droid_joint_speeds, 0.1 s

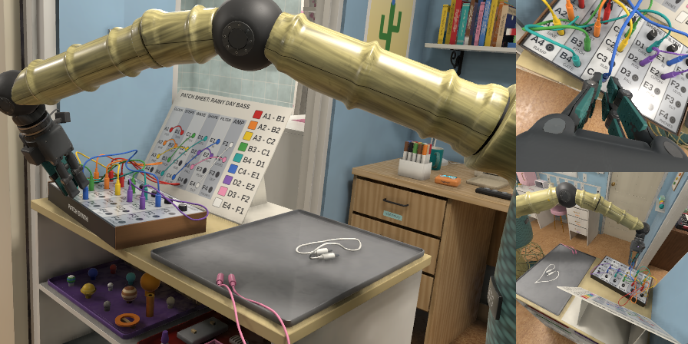R joints 112 -4 -12 44 -18 -79 112, 984 -352 905, -18 -50 -85, -95 33 1, 12. Torso joints 535. Base. Camera 329 594 1217, 25 -94 -23, -96 -27 8

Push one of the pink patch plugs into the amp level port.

[0.12, -0.07, 0.01, -0.15, 0.06, -0.23, -0.04, 0.89, 0.000, 0.000, 0.000, 0.00]
